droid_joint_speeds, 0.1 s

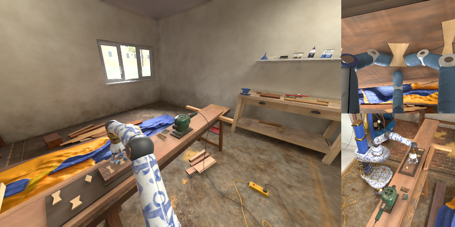R joints 25 42 22 64 -16 76 -53, 614 -133 115, 0 -2 -100, 66 75 -2, 26, tips 0 -21 133, 18 11 133, -19 10 132. Torso joints 355. Base. Head -49 23. Camera 1 81 685, 60 -69 -39, -75 -66 0

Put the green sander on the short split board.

[-0.03, -0.06, 0.01, -0.25, 0.03, 0.30, -0.04, 0.81, 0.000, 0.000, 0.000, 0.000, 0.000, 0.000, 0.000, 0.000, 0.000, 0.000, 0.000, 0.000, 0.00, 0.00, 0.00]
